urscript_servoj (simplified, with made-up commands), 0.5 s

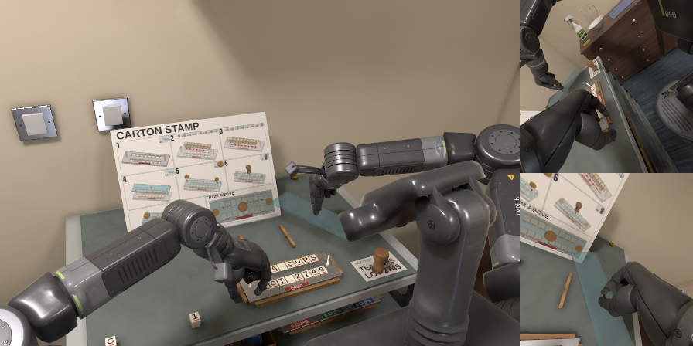R joints 132 31 -115 102 77 -75 90, 565 -143 108, 0 -1 -100, 95 -32 0, 0, tips 15 37 124, 16 55 125, 6 45 63, -10 43 57, -22 41 51. L joints 124 59 -98 126 121 -59 -23, 357 121 110, 0 0 -100, -7 100 0, 15, tips 15 -25 124, 15 -68 125, 7 -43 74, -10 -40 66, -21 -40 59. Torso joints 187. Base. Camera -158 330 723, 78 -34 -52, -38 -93 4
right: servoj([2.2961, 0.5473, -2.0141, 1.7869, 1.3517, -1.3111, 1.5654])
right: rq_move(255)
right: set_thumb([0.015, 0.037, 0.124])
right: set_index([0.016, 0.055, 0.125])
right: set_middle([0.006, 0.045, 0.063])
right: set_ring([-0.010, 0.043, 0.057])
right: set_little([-0.022, 0.041, 0.051])
left: servoj([2.1560, 1.0348, -1.7121, 2.1978, 2.1175, -1.0238, -0.4021])
left: rq_move(214)
left: set_thumb([0.015, -0.025, 0.124])
left: set_index([0.015, -0.068, 0.125])
left: set_middle([0.007, -0.043, 0.074])
left: set_ring([-0.010, -0.040, 0.066])
left: set_little([-0.021, -0.040, 0.059])
set_torso([0.187])
set_base([0.000, 0.000, 0.0000])

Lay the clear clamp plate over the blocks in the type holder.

right: servoj([2.3070, 0.5932, -1.9781, 1.9130, 1.3451, -1.1932, 1.3966])
right: set_thumb([0.017, 0.047, 0.121])
right: set_index([0.017, 0.045, 0.122])
right: set_ring([-0.010, 0.043, 0.056])
left: servoj([2.1545, 1.0345, -1.7135, 2.1978, 2.1160, -1.0226, -0.4026])
left: rq_move(215)
left: set_little([-0.021, -0.040, 0.060])
set_base([0.000, 0.000, -0.0002])
